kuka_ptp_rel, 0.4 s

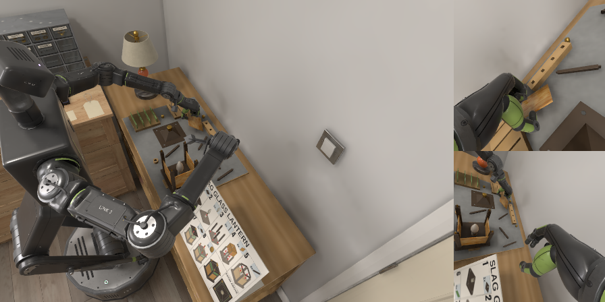R joints 113 59 -103 91 -65 62 159, 522 -261 343, 0 1 -100, 65 76 1, 41, tips 15 19 124, 24 75 126, 6 75 125, -10 41 66, -22 39 59. L joints 66 38 -82 72 57 -41 25, 629 201 65, 5 0 -100, -95 32 -4, 13, tips 16 -15 107, 21 -42 64, 6 -44 74, -10 -40 67, -21 -39 60. Torso joints 431. Base. Camera 192 -756 1130, 36 51 -78, 86 -50 8

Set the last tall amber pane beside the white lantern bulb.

R: GRIP(41.4)
L: PTP_REL {A1 0.38, A2 -0.28, A3 0.16, A4 -0.31, A5 0.41, A6 -0.39, A7 -0.38}
L: GRIP(11.2)
